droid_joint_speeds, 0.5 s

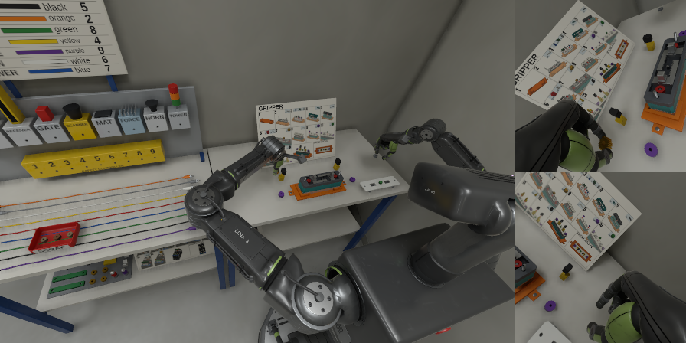R joints 61 69 -40 100 74 -78 15, 510 -383 177, -1 0 -100, 99 16 -1, 13, tips 15 27 124, 15 66 125, 7 44 74, -10 40 66, -21 39 59. L joints 95 36 -92 95 77 -58 27, 557 82 139, 0 2 -100, -81 58 1, 7, tips 15 -31 125, 15 -61 126, 7 -44 64, -10 -41 58, -21 -40 53. Torso joints 351. Base. Camera -38 390 815, 65 -24 -72, -28 -96 7

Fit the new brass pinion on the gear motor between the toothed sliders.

[0.00, 0.00, 0.00, 0.00, 0.00, 0.00, 0.00, 0.86, 0.000, 0.000, 0.000, 0.000, 0.000, 0.000, 0.000, 0.000, 0.000, 0.000, 0.000, 0.000, 0.000, 0.000, 0.000, -0.16, -0.58, 0.21, -0.50, 0.53, -0.03, -1.16, 1.00, 0.000, 0.000, 0.000, 0.000, 0.000, 0.000, 0.000, 0.000, 0.000, 0.000, 0.000, 0.000, 0.000, 0.000, 0.000, 0.000, 0.000, 0.000, 0.000]
